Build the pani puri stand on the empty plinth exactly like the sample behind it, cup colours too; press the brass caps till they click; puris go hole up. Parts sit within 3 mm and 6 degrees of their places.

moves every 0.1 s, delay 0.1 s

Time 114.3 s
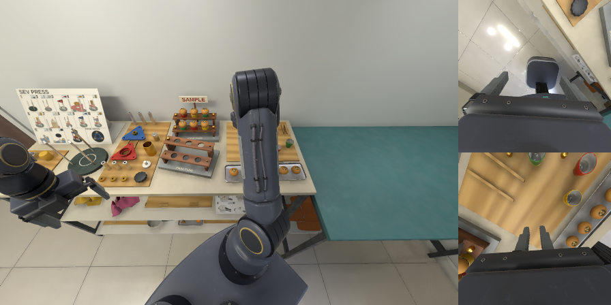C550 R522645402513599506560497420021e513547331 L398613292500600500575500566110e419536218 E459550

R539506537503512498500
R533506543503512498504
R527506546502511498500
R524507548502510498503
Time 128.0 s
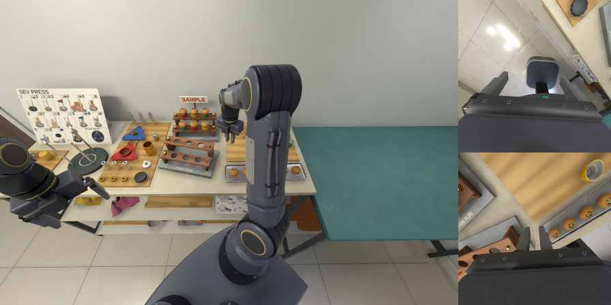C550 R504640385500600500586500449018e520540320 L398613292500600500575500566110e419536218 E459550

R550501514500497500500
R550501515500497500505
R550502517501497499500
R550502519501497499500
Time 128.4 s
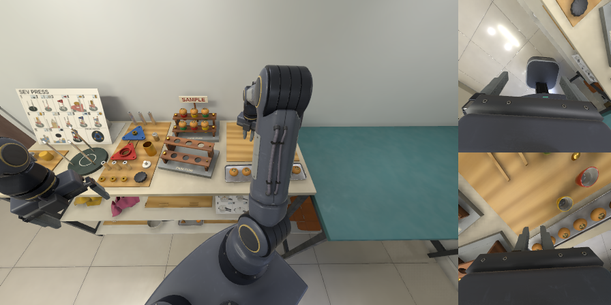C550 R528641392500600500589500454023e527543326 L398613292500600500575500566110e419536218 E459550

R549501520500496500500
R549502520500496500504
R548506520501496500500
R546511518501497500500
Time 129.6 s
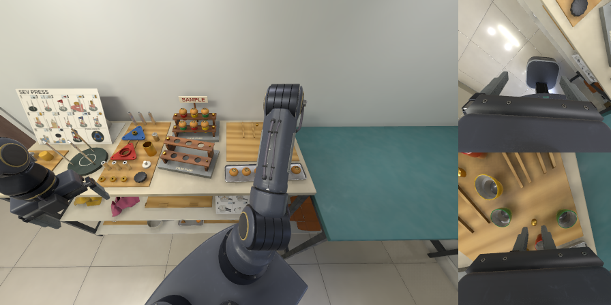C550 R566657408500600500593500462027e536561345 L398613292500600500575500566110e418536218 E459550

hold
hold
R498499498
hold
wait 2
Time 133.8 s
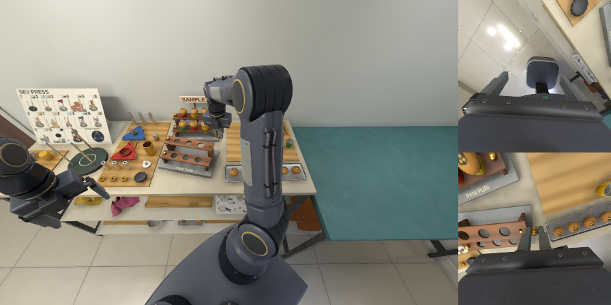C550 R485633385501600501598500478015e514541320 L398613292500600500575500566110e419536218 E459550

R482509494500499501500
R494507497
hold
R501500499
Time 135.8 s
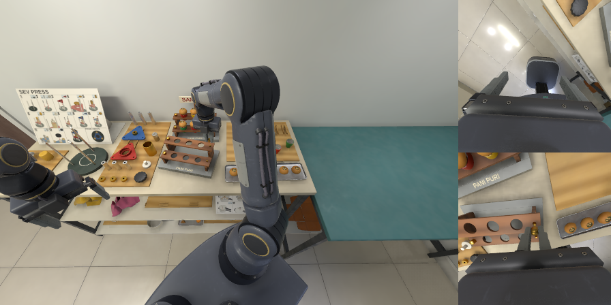C550 R477637382500600500598500479015e509542321 L398613292500600500575500566110e419536218 E459550

R501513499499500499500
R500511499
R500509499
hold
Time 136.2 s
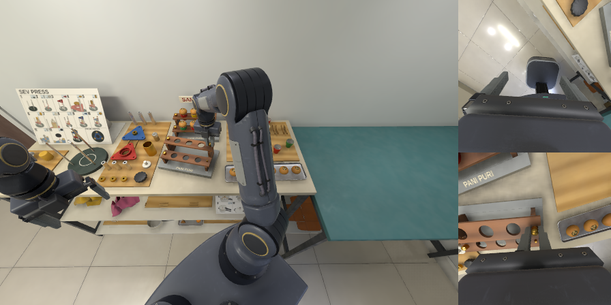C550 R477644382501600499598499479015e507544323 L398613292500600500575500566110e419536218 E459550

hold
R500501499501500500510
hold
hold
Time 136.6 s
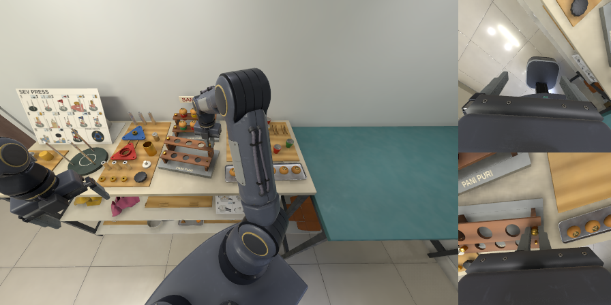C550 R476645382501600500598499479015e506544324 L398613292500600500575500566110e419536218 E459550

hold
hold
R501499499
R501498499
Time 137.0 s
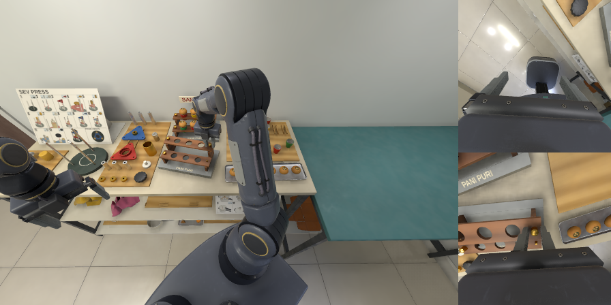C550 R477645382501600500598499479025e506544324 L398613292500600500575500566110e419536218 E459550

R501493499
R500489500
R500488500
R501490500
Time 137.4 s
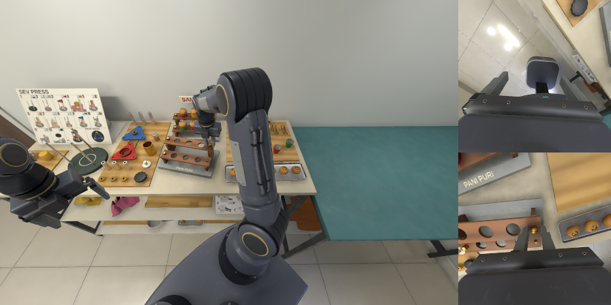C550 R477643382501600500598499479025e507543323 L398613292500600500575500566110e419536218 E459550

hold
R500498499
R500499499
R500499499500500500475
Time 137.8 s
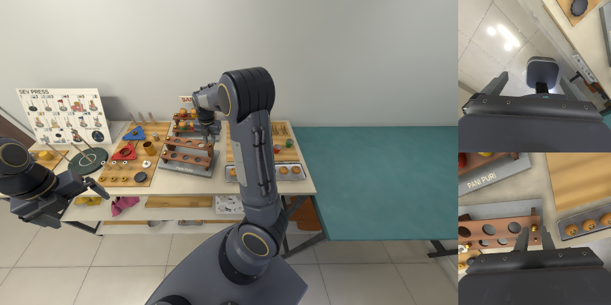C550 R477641382501600500598499479025e508543322 L398613292500600500575500566110e419536218 E459550

hold
hold
hold
hold
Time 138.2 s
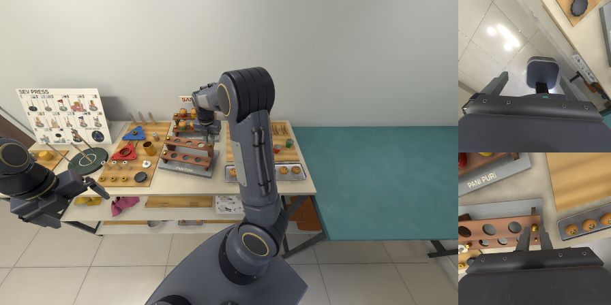C550 R477640382501600500598499479012e508543322 L398613292500600500575500566110e419536218 E459550

hold
R501502499
R501507499
R500511499
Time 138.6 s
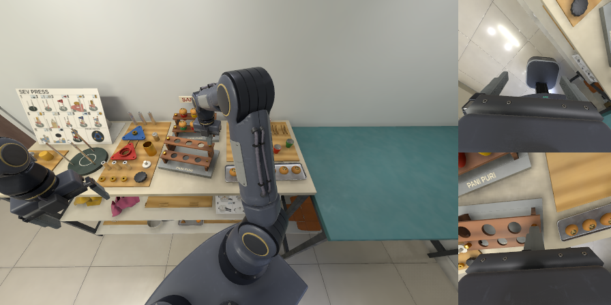C550 R477641382501600500598499479000e508543322 L398613292500600500575500566110e419536218 E459550

R501513499
R502515499
hold
hold
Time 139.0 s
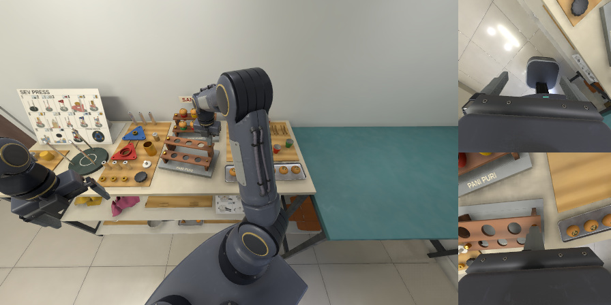C550 R476642384500600501598500479000e507543324 L398613292500600500575500566110e418536219 E459550

hold
R504502499
R508490500499500500510
R524484505502502499507
R542484508505504498500
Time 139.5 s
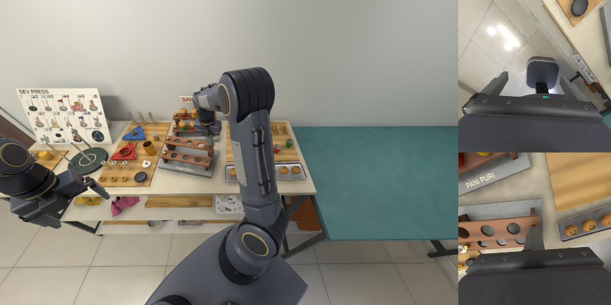C550 R478640383501600500598499480000e509543322 L398613292500600500575500566110e419536218 E459550

R550493509505505498500
R551502512504505499500
R551507516504505498505
R549507521505505498507
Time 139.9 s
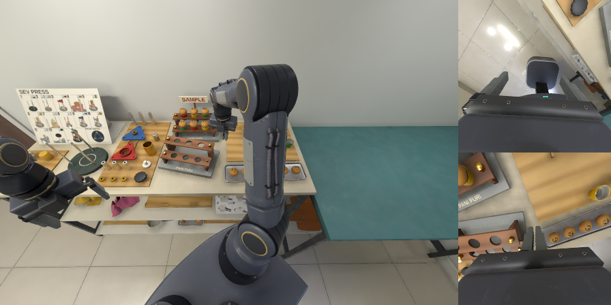C550 R500638388503600507596499472004e519540320 L398613292500600500575500566110e419536218 E459550

R546507526506505498500
R542508532506506498503
R536508537505506497500
R532508542505505497500
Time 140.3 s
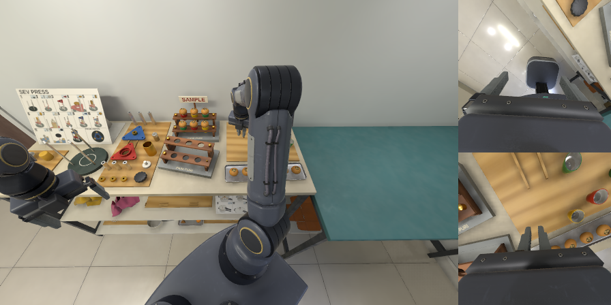C550 R517641399507599514594499465014e520542325 L398613292500600500575500566110e418536218 E459550

R527507544505505498500
R525507546506505498505
R523507547506505498500
R522506547505504498500
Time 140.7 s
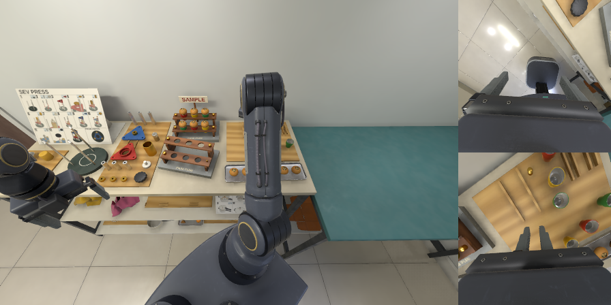C550 R530645419512597520590498457019e518552337 L398613292500600500575500566110e419536218 E459550

R522507547505504499500
R521509546505504499505
R519511541505504498500
R517514536505504498500
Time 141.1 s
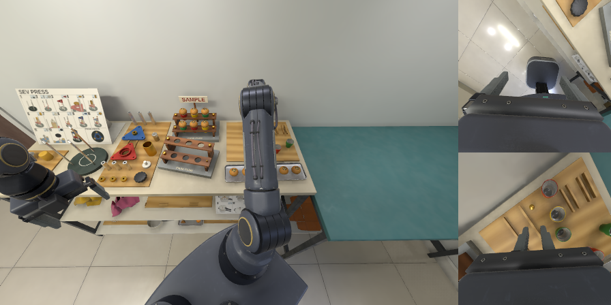C550 R540648439515596525588499452024e520568351 L398613292500600500575500566110e419536218 E459550

R510515523504503499500
R505515512
R501508504
R500501500
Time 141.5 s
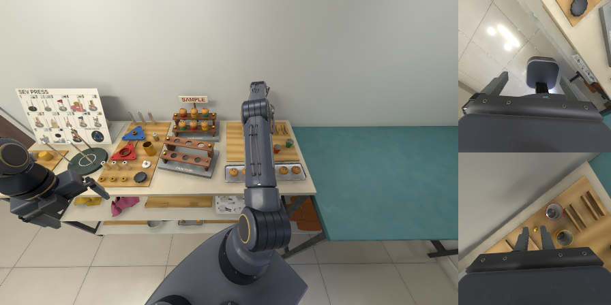C550 R545655451518594529585499448024e522581358 L398613291500600500575500566110e419536218 E459550

hold
hold
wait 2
R499498498
hold
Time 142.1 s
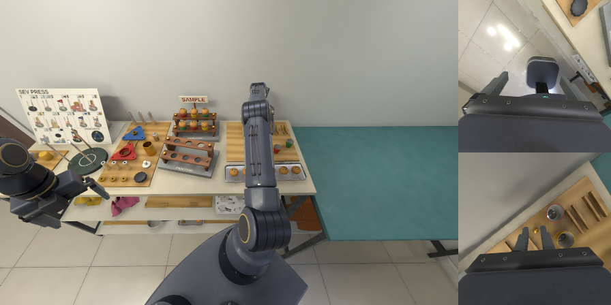C550 R545656451518594529585500448024e522582359 L398613291500600500575500566110e419536218 E459550

hold
hold
R500508498500501500500
R500518498
R501523498
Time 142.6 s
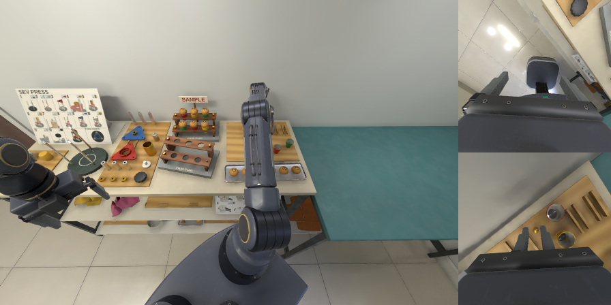C550 R545657451518594529585500447024e522582359 L398613292500600500575500566110e419536218 E459550

R501520499
R500516498
R500512498
R500506498
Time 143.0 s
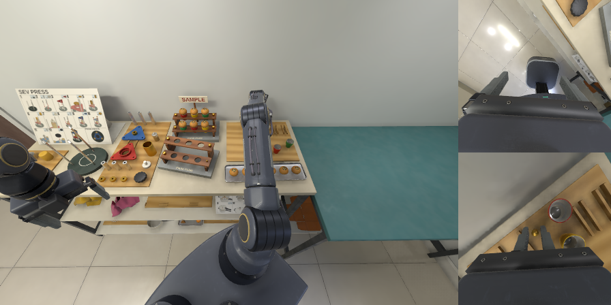C550 R545667451518594529585500447024e522587361 L398613291500600500575500566110e419536218 E459550

hold
hold
R499498499500500500476
hold
hold
